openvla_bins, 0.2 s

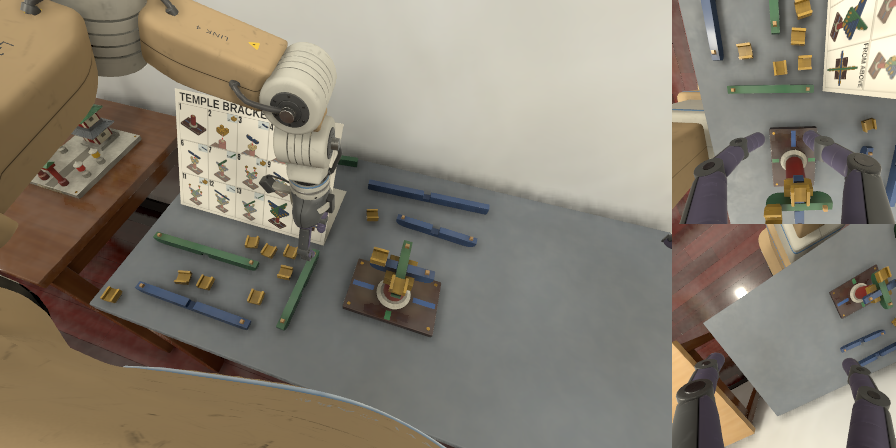R 401 62 301, 0 58 81, -61 -64 46, 126, tips 0 -74 146, 0 74 147. L -38 28 604, 0 58 82, 31 -78 55, 42, tips 0 29 146, 0 -29 147. Base. Head 23 54. Camera 704, 0 -58 -82

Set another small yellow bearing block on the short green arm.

128 128 128 128 128 128 255 128 128 128 128 128 128 86 131 135 129 115 115 84 128 128 128 128 128 128 128 128 128 128 128
